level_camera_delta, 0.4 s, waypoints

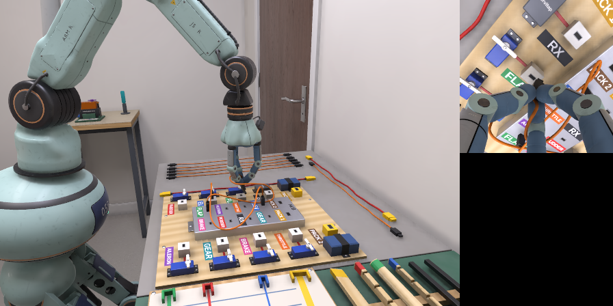R 19 293 692, 0 100 0, 42 0 -91, 2, tips 0 -9 147, 7 4 147, -9 5 147. Base. Camera 367, -1 31 95, 100 4 0

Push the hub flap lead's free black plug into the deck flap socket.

R500500500500501500498t500501499i500499500m501499499 B500500500
